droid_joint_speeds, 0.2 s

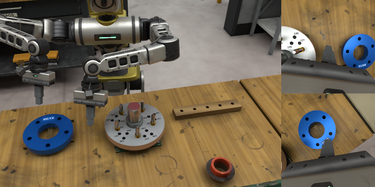R joints 138 61 -125 129 -91 80 -99, 404 -263 127, 37 -13 -92, -30 -95 2, 0. L joints 104 7 -95 82 -96 77 -115, 513 -57 110, 37 -11 -92, -22 -98 3, 0. Torso joints 439. Camera 1223 98 841, -76 3 -65, 5 100 -1

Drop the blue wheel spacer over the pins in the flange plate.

[-0.60, 0.60, 0.08, -0.04, -0.91, -0.11, -0.15, 1.00, -0.17, -0.45, -0.17, -0.23, -0.42, -0.39, -0.08, 1.00, 0.001]
